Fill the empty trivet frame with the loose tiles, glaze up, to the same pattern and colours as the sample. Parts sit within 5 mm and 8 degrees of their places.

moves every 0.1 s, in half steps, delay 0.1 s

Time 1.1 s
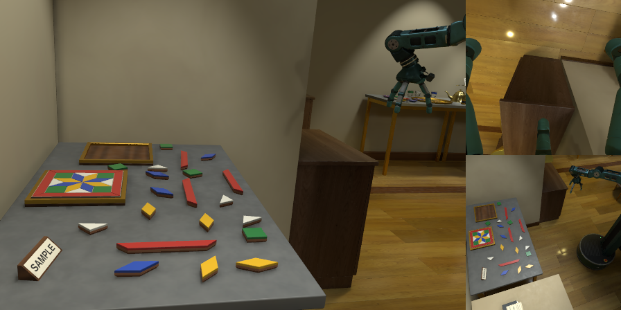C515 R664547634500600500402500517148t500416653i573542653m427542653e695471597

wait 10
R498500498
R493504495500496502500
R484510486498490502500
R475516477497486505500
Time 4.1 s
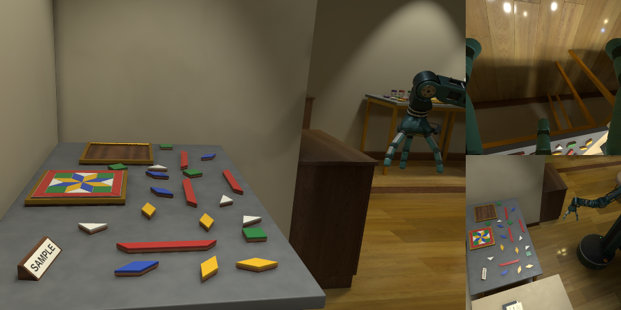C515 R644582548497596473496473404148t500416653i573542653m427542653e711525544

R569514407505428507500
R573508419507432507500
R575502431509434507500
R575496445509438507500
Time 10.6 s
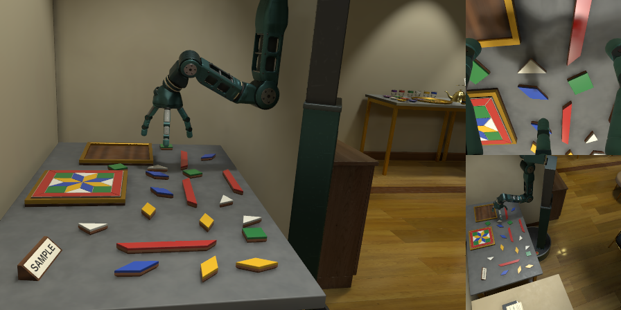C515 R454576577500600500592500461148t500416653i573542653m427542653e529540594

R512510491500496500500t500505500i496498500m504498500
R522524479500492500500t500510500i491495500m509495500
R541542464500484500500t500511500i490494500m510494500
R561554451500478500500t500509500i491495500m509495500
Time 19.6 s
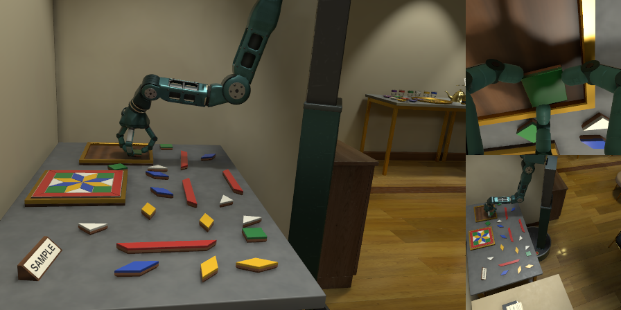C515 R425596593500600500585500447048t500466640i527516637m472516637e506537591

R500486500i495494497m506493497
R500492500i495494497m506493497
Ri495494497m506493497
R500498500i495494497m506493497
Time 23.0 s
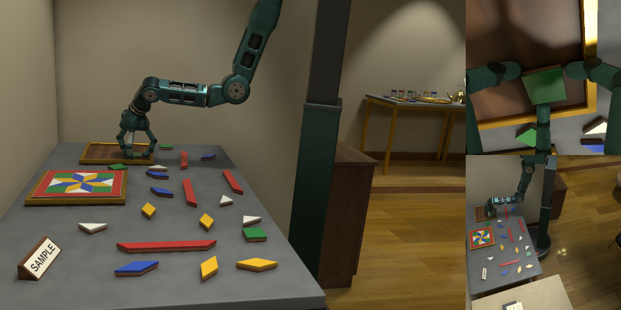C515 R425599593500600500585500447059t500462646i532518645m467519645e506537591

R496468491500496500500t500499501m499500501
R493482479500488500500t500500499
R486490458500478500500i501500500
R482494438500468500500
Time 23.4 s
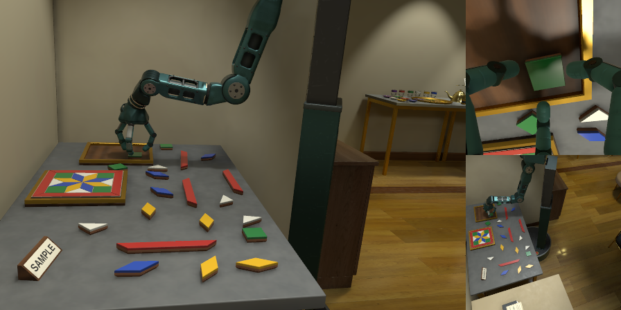C515 R424593590500600500588500452061t500461646i533519646m466519646e505536590

R479500423500460500500
R479506415500458500500
R482510418500462500500
R486510429498466500500
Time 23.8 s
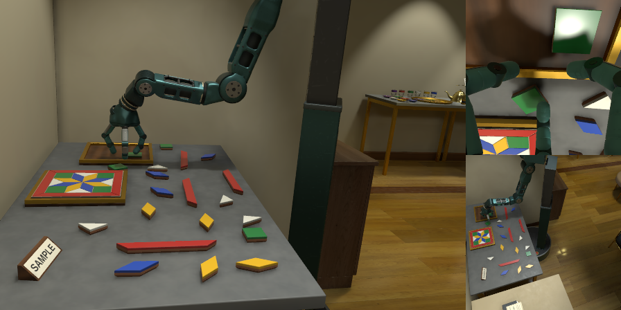C515 R420594573500600501598500480061t500461646i533519646m466520646e500535585

R491508451498476500500
R496508472498486500500
R497504488
R499500496
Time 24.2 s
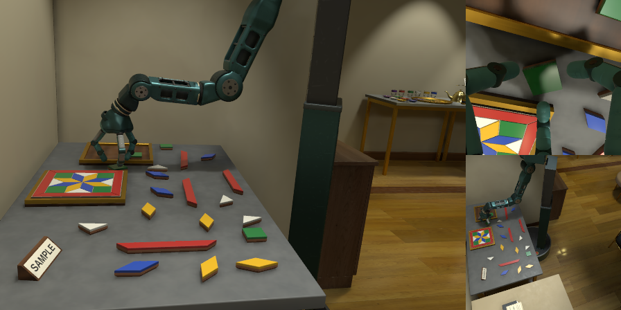C515 R418596563500600500600500496061t500461646i534519646m466520646e498534583

hold
hold
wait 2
R498500502
hold
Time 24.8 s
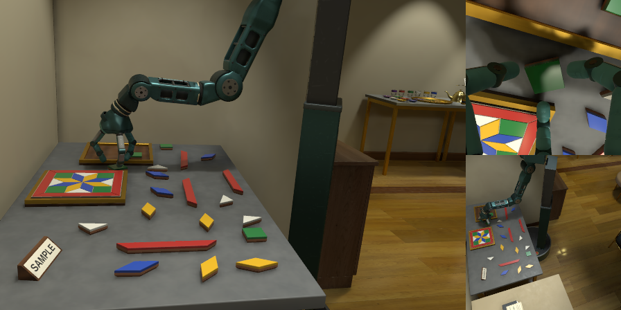C515 R418596563500600500600500496061t500461646i534519646m466520646e498534583

hold
hold
R500506500
R500512498
R500520498
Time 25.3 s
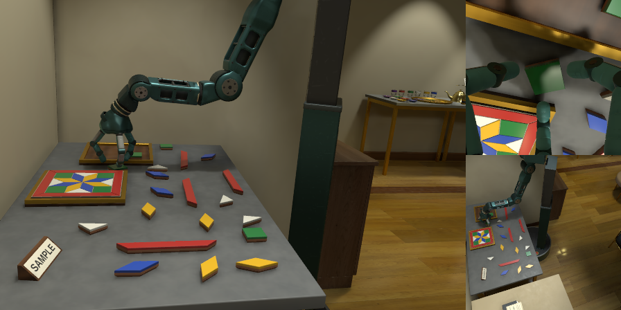C515 R418597563500600500600500495061t500461646i534519646m466520646e498534583

R500524500
R500522500
R500514500
hold
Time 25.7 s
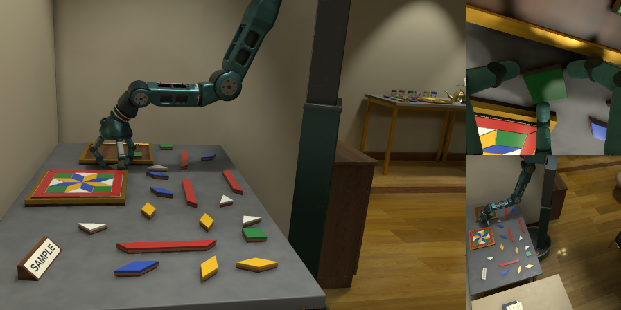C515 R417600563500600499600500496060t500461646i534519646m467519646e497533583

R502508500502500500500m499501500
hold
Rm498501500
Rt500502497i498499496m501499496
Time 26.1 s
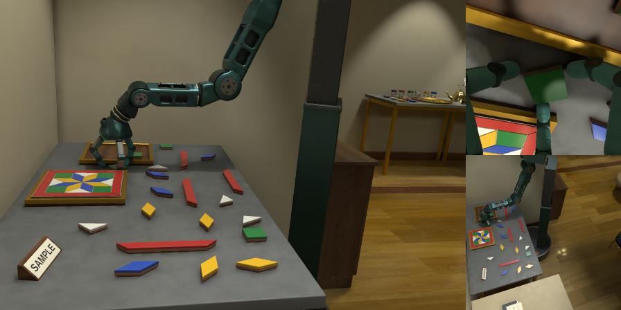C515 R417601563500600499600500496060t500461646i534519646m467519645e497533583

Rt500505493i493496490m504498493
Ri496498493m504498493
Rt500503496i497498495m505497495
Ri497498499m505497498
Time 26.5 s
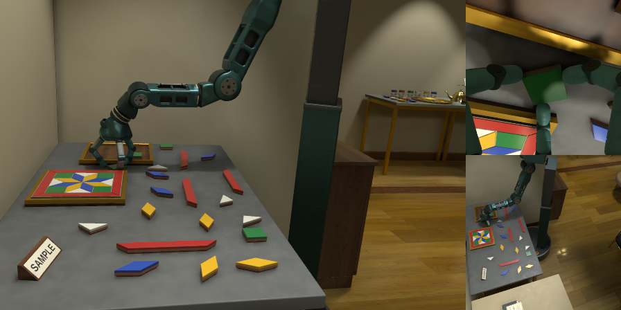C515 R417601563500600500600500496050t500466639i528516637m471517637e497533583

Rt500501504m504498500
Ri496498499m504498500
Rt500502503
hold
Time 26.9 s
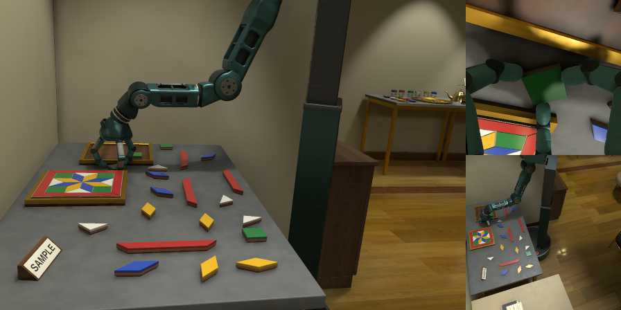C515 R418601563500600500600500496049t500465643i527515637m472516638e497533583

Rt500503499i498498499
Ri497498499
Rt500504499i497497499m504497499
R500498502t500505498i496497498m505497498
R500490502i495496498m505496498
R500480500t500506498i495496498m506495498
R498470500t500507497i494496497m507495497
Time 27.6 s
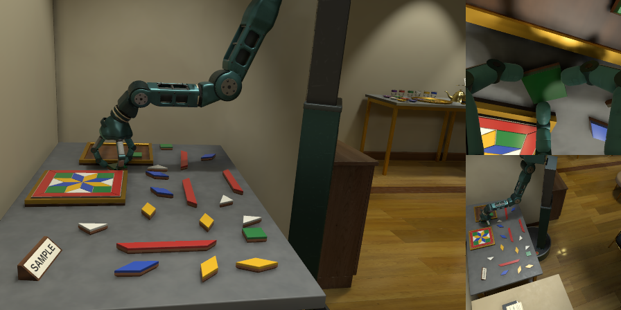C515 R418599563500600500600500496048t500466643i526515638m472516638e498534583

R494468508500506500500i494495497m507495497
R487470517500512500500
R473478533500522500500
R460486548500534500500t500507497i494495497m507494497
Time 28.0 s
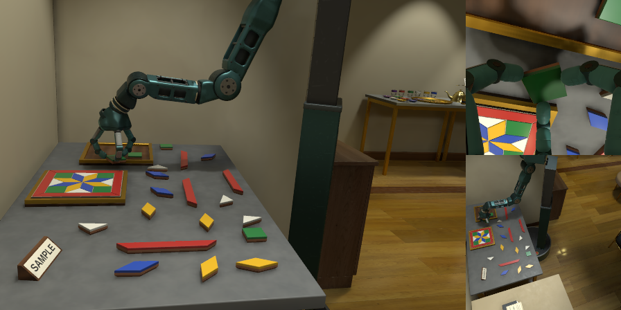C515 R414593567500600500599500486048t500466642i526515638m472516638e495533584

R449494563500542500500i494495497m507494497
R442502570500546500500i494495497m507494497
R445504568500544500500i494495497m507494497
R454504560502536500500t500508497i494495497m507494497
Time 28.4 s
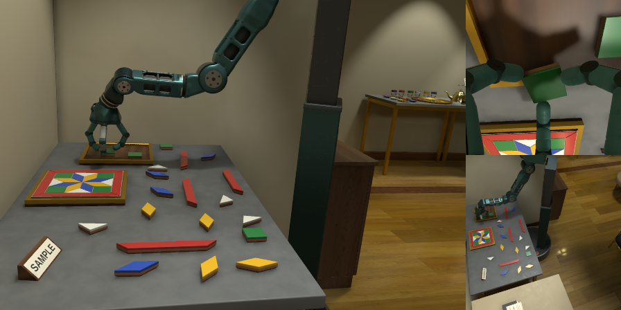C515 R403593582500600499589499454047t500466642i526515638m472516639e483527585

R468504540502524502500i494495497m507494497
R481504523500516502500i494495497m507494496
R492502510i495495497m506494496
Ri495495497m506494496
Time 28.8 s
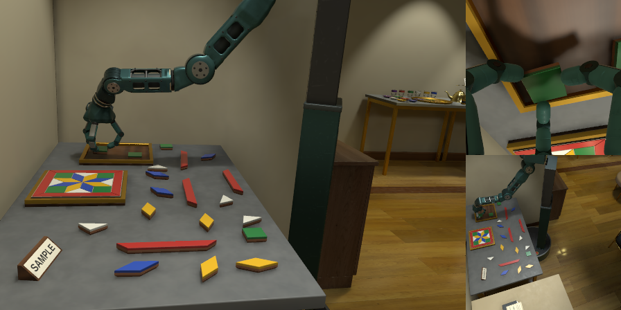C515 R398594588500600500582500443047t500466642i526515638m472516639e476522586

Ri495495497m506494496
Ri495495497m506494496
Ri495494497m506494497
Ri495494497m506494497
Ri495494497m506494497
R502504500500502500500i495494498m506494497
R502508500i495494498m506494497
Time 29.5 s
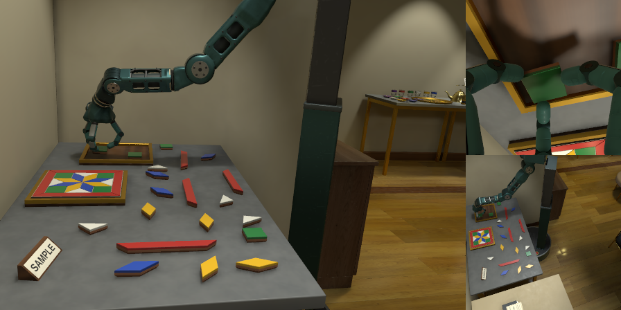C515 R398594588500600500582500443047t500466642i526515638m472516639e476522586

R500512500i495494497m506494497
R500516500i495494497m506494497
R500520500i495494497m506494497
R500518500i496494497m506494497
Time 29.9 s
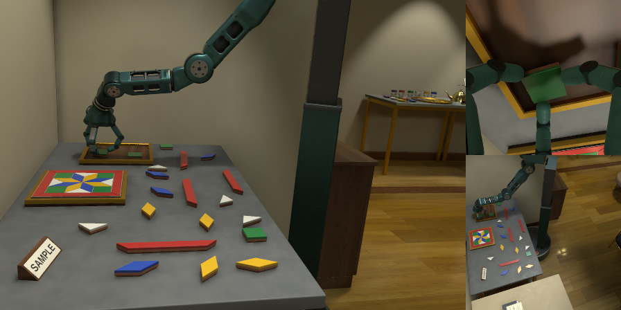C515 R398598588500600500582500442047t500466642i526515638m472516639e475521586

Ri496494497m506494497
Ri496495498m505494497
Ri496495498m505494497
Ri496495498m505494497
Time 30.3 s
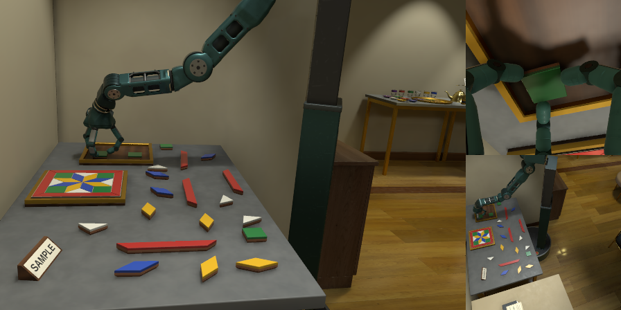C515 R398598588500600500582500442047t500466642i526515638m472516639e475521586

Rt500504499i498497499m503497499
Rt500501500i499500500m500500501
Rt500500501i501500500m499500502
Rt500499502i502501500m498501503
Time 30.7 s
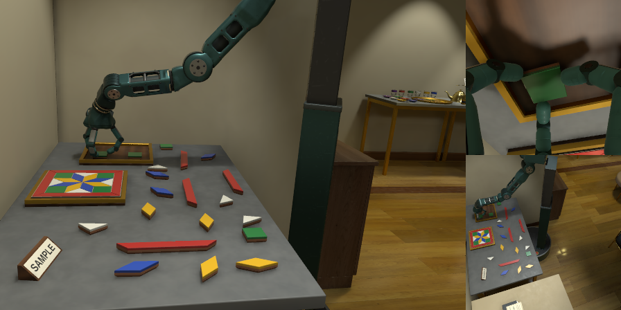C515 R398598588500600500582500442049t500465643i526515638m472516640e475521586

Rt500497503i503502500m498501504
Rt500498503i503502501m498501505
Rt500497503i507504508m496502506
Rt500498501i505503508m497502503
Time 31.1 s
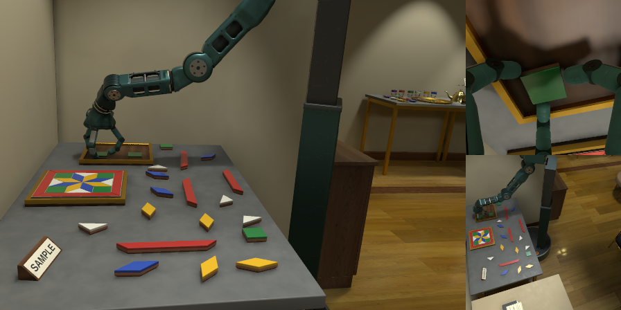C515 R398599588500600500582500442057t500462647i531518640m468518646e475521586

R500500500t500498499i503502505m499501500
Rt500497498
Rt500500498m500500499
hold
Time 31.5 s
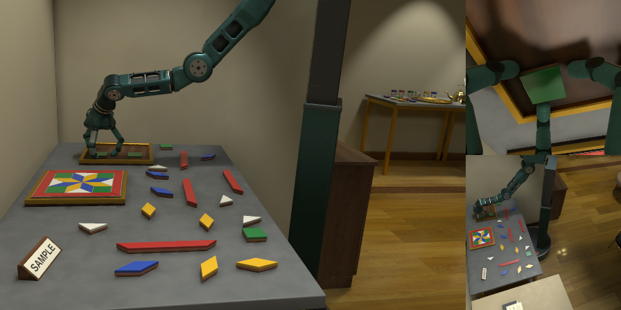C515 R398599588500600500582500442061t500460645i534520645m467519646e475521586

Rt500501500
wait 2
R500482500t500504495i495497493m503498493
R502468500t500505493
R514472497i496498493m503498493
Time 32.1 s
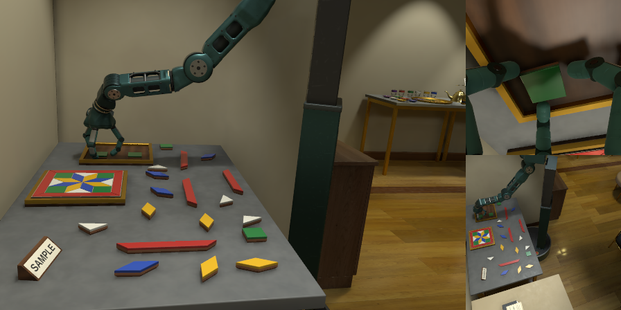C515 R398596588500600500582500442055t500463643i531518642m469518642e476522586

R529484493t500502497i498499496m502499496
R557494487500496500500
R583496479500494500500t500502498
R605498474502494498500t500501502i497498499m503498499
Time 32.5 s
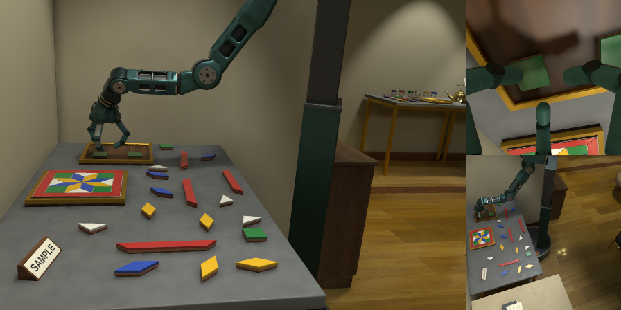C515 R407593586499600500583500444049t500466638i528516636m472516637e490531587

R617500472500492498500t500499502i500500501m501500500
R622502470500490500500t500500499i499500500
R619502463500488500500i501501500
R593502438500482498500
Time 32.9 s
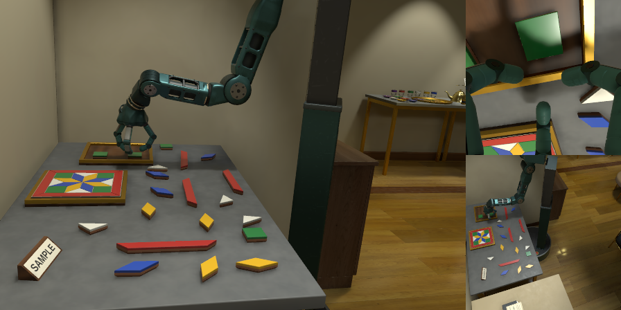C515 R433593579499600500586501449047t500467638i527516636m473516636e515539589

R566502409500478498500
R554502392500476498500
R555502387500474498500
R561502390500472498500
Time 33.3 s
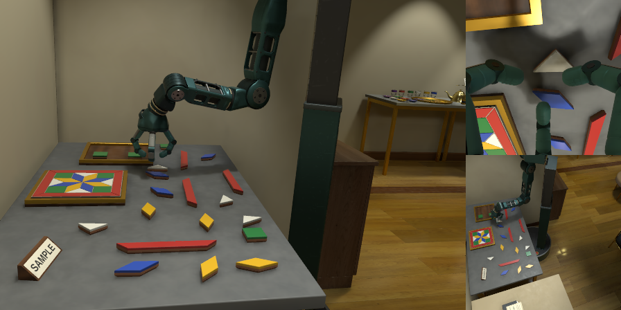C515 R448593559499600501594501465047t500467637i528516636m473516636e520539588

R571500398500472498500
R589500421498474498500
R605500446498474498500
R616502476498474498500
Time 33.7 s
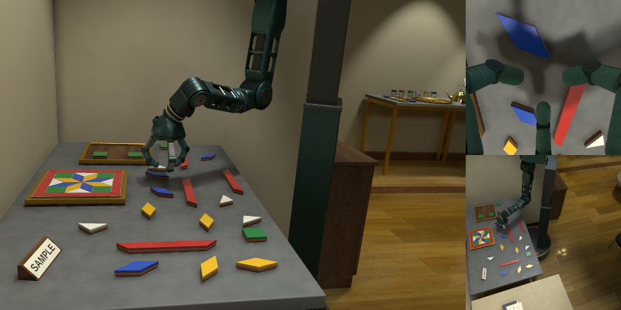C515 R466593540499600501599501484047t500467637i528516636m473516636e525540590

R623502499498474498500
R623508519500474498500
R617514535500472498500
R602520545500472498500
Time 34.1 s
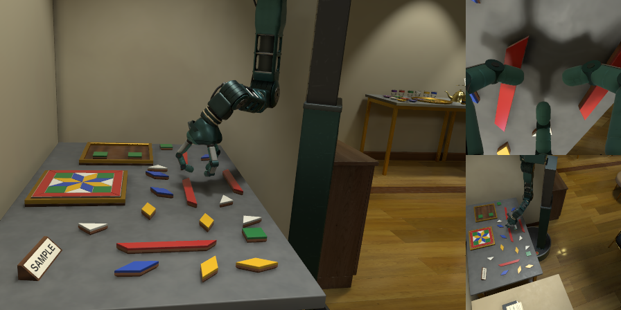C515 R492594541499600501600501504047t500467637i528516636m473516636e531539607

R582524545499476496500
R555522537499482496500
R530518524500488498500
R512510510
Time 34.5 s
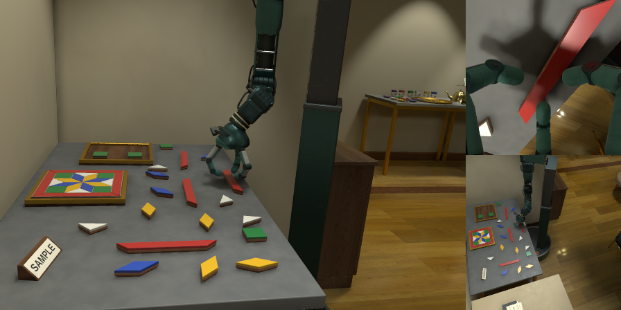C515 R508598550500600500598500520047t500467637i528516636m473516636e529536620

R505504503
R502500500
hold
hold
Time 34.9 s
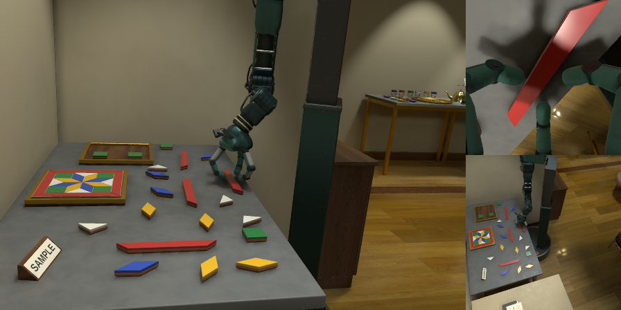C515 R509599551500600500598500522047t500467637i528516636m473516636e529535620

hold
R500500498
hold
R500500498
hold
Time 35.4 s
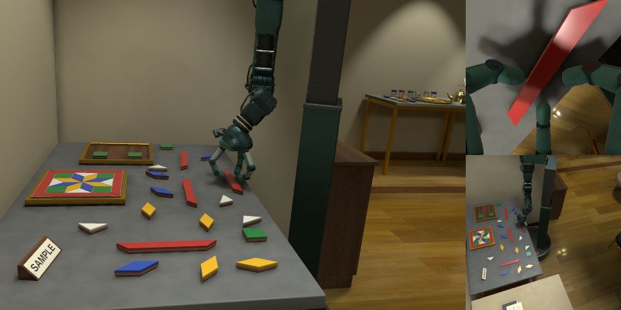C515 R509599551500600500598500522047t500467637i528516636m473516636e529535620

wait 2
R500504500
R500510502
R500516502
R500520500
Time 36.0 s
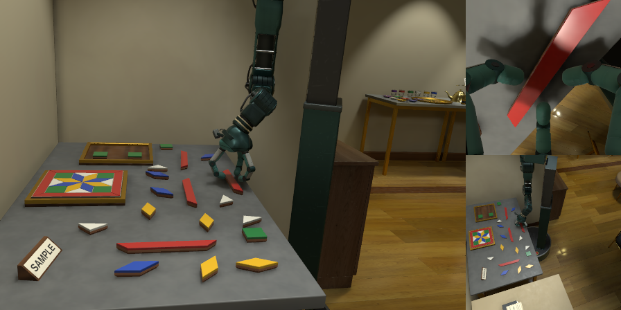C515 R509600551500600500598500522047t500467637i528516636m473516636e529535620

R500516498
R500510500
hold
hold
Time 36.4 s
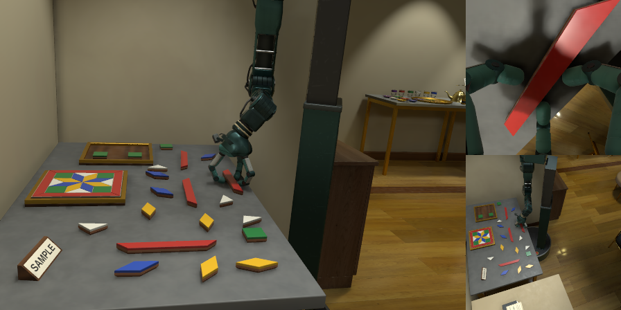C515 R509603551500600500598500522047t500467637i528516636m473516636e529536619

hold
Rt500505499i495497500m505497500
Rt500511499i491495500m509495500
Rt500501499i499499499m502499499
Rt500503499i495497498m505497498
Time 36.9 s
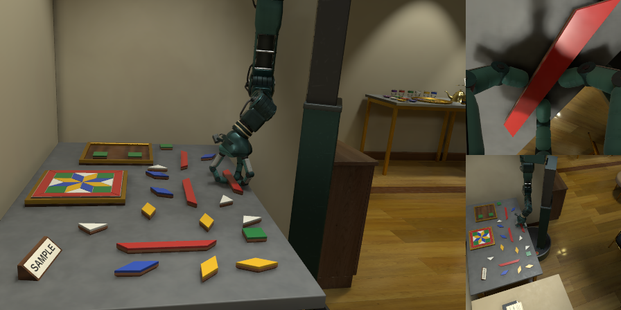C515 R509603551500600500598500522034t500474636i522513636m478513636e529536619

Rt500505498i493496496m507496496
Rt500507497i491495496m509495496
Rt500506497
Rt500507497
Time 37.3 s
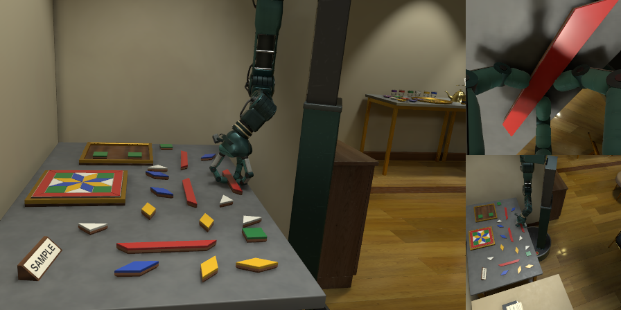C515 R509603551500600500598500522028t500475636i518510634m482510634e529536619

Ri496497498
hold
hold
R500496500
R500488500
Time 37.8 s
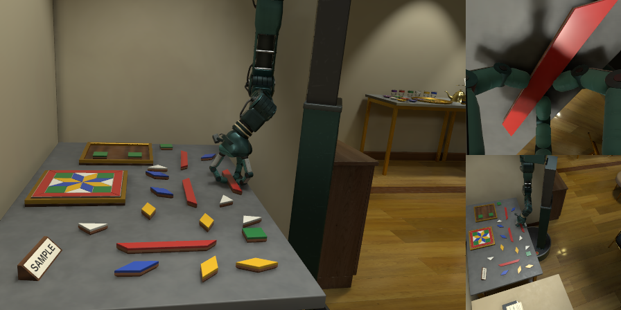C515 R509603551500600500598500522027t500475636i518510634m482510635e529536620

R500478500
R498470498500502500500
R490470494500508500500
R480474486500514500500
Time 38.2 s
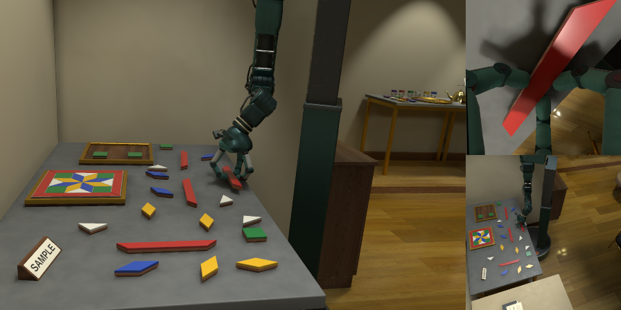C515 R508598550500600500598500520027t500475636i518510635m482510635e529536619

R459480474500528500500i496496497m504496497
R435486465500542500500t500507496i496496497m504496497
R410492465500552502500i496496497m504496497
R393498471500556502500i496496498m504496498
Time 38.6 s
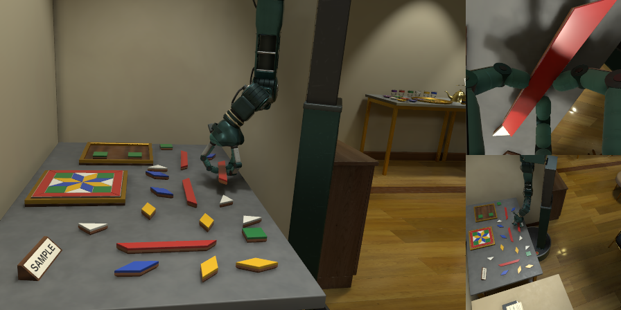C515 R497594545501600500600499495027t500475636i518510634m482510635e531539605

R383500483500558500500i496496498m504496498
R381498500500556502500i496496498m504496498
R392498530500554502500i496496497m504496497
R409500561500554502500i497496497m504495497
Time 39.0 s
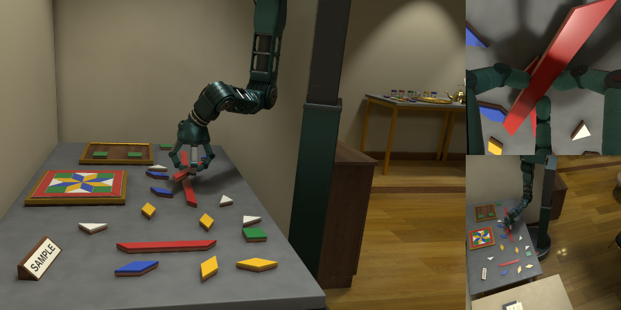C515 R469594544501600500586499449027t500475636i518510635m483510635e524539588

R427500586500556502500i497496497m504495497
R443498603502556502500i497496497m504495497
R458500612502556502500i497496497m503495497
R459500610502554502500i497496497m503495497
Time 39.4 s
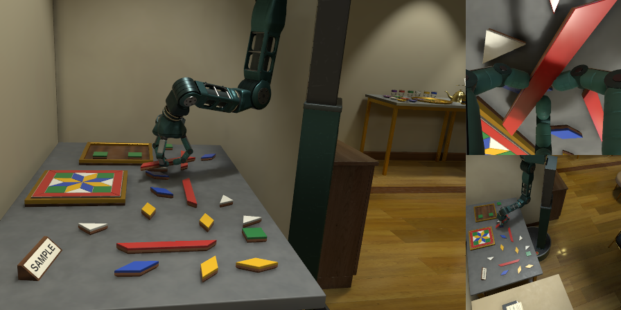C515 R457594562501600500562499421027t500475636i518510635m483510635e520539588

R433500577502544502500i497495497m503495497
R402500540502534502500i497495497m503495497
R384502520502528502500i497495497m503495496
R382502514502524502500i497495498m503495497
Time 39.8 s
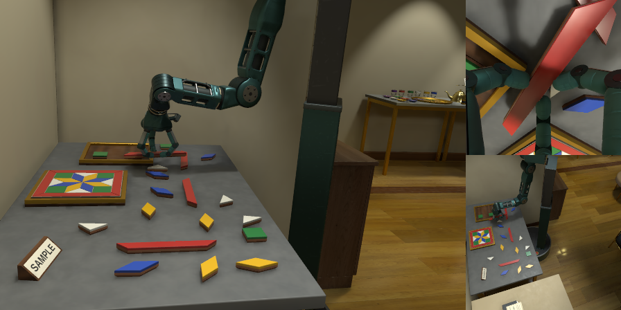C515 R436594577500600500532500405027t500475636i518510635m483510635e503536584

R394502512500518500500i497495497m503495497
R410502510500512500500i497495497m503495497
R438502506500508502500i497495497m503495497
R464502502i497495497m503495497
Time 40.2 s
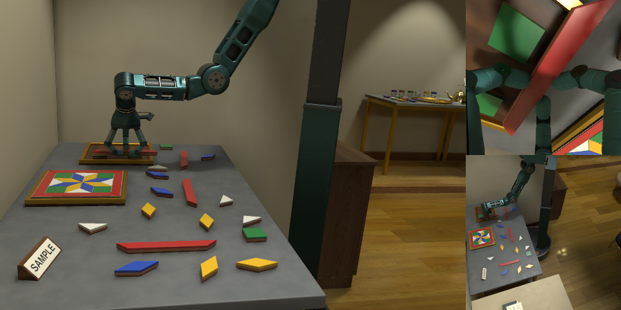C515 R417595579501600500522500402027t500475636i518510635m483510635e482525580

R486502501500502502500i497495497m503495497
Ri498495497m503495497
Ri498495497m503495497
Ri498495497m502495497
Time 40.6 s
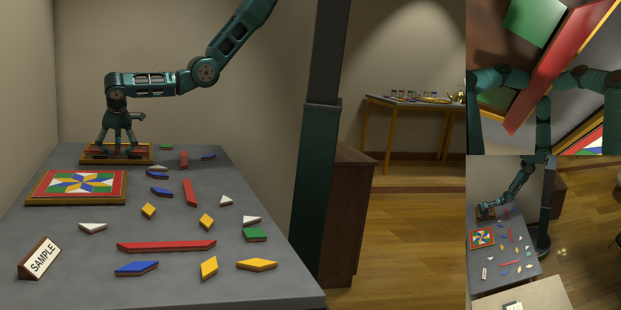C515 R414595579500600500520500402027t500475636i518510635m483510635e480524580

Ri498495497m502495497
Ri498495497m502495497
R500502500i498495498m502495498
R502508502i498495498m502495498
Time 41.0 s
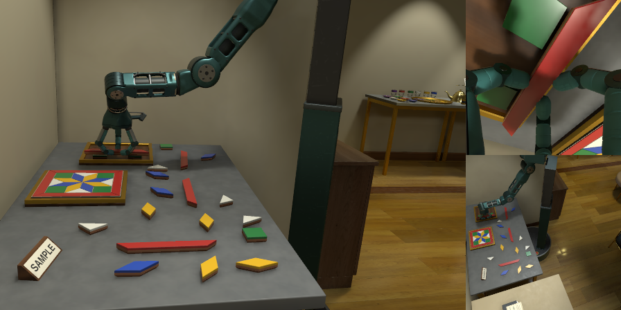C515 R414596579500600500521500402027t500475636i518510635m483510635e480524580

R500512502500502500500i498495498m502494498
R500514502i498495498m502494498
R500512500i498495498m502494498
R500508500i498495497m502494497
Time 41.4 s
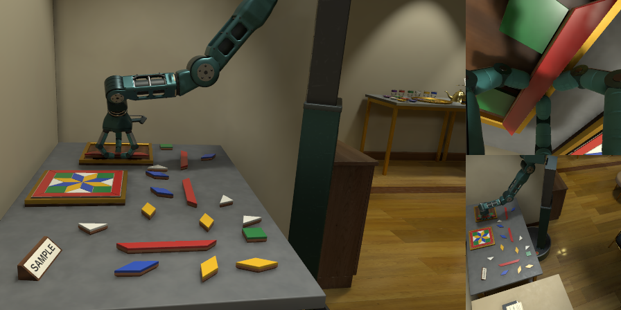C515 R415599580500600500520500402027t500475636i518510635m483510635e479524580

Ri498495497m502494497
Ri498495497m502494497
Ri498495498m502494498
Ri499495498m502494497
Ri499495498m502494497
R500500500i499495498m502494497
Rt500505497i499496498m501496498
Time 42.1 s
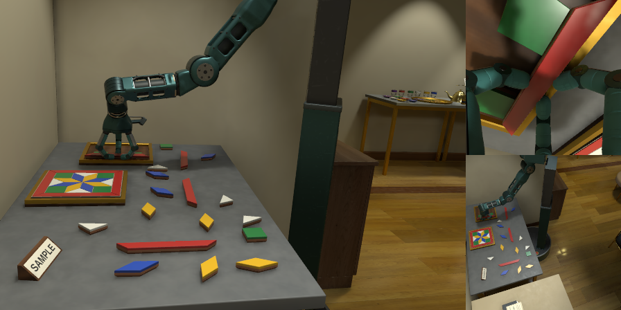C515 R414599580500600500520500402027t500475636i518510635m483510635e479523580

Rt500502499i500499499m500498499
Rt500499500i501500500m499500500
Rt500499500i501501500m499501500
Rt500498500i502501500m498501500
